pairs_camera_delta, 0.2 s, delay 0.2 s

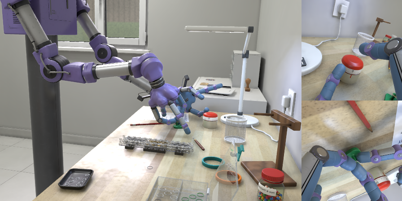R 104 92 1263, 40 85 34, 85 -48 19, 0, tips 0 -3 161, 127 0 173, 1 11 161, -115 0 177. L 234 13 1333, 59 13 -80, -39 -82 -42, 45, tips 0 32 179, 146 0 158, 0 -32 179, -150 0 153. Camera 1130, 2 -98 -22

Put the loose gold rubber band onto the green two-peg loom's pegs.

R: position x=+0 y=+2 z=+1 rotation rx=+2.5 ry=+4.2 rz=-6.9 thumb thumb_x=+0 thumb_y=+6 thumb_z=-5 index index_x=+3 index_y=+0 index_z=-2 middle middle_x=+0 middle_y=-12 middle_z=-9 ring ring_x=-1 ring_y=+0 ring_z=+0 | L: position x=-2 y=+5 z=+2 rotation rx=+2.1 ry=+0.6 rz=-2.6 grip=+1 thumb thumb_x=+0 thumb_y=+0 thumb_z=+0 index index_x=+0 index_y=+0 index_z=+0 middle middle_x=+0 middle_y=+0 middle_z=+0 ring ring_x=-9 ring_y=-8 ring_z=-13
